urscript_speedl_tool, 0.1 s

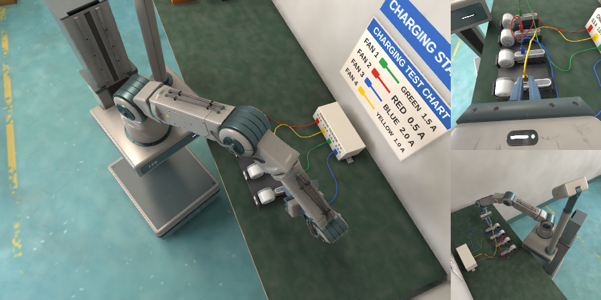R 263 894 296, -26 67 69, 94 1 35, 11. Base. Camera 991, 5 90 43, 100 -6 0

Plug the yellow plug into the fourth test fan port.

speedl(in_tool([-0.005, -0.003, 0.008, 0.00, 0.00, 0.00]), a=5)
rq_move(255)
set_base([0.000, 0.000, 0.00])
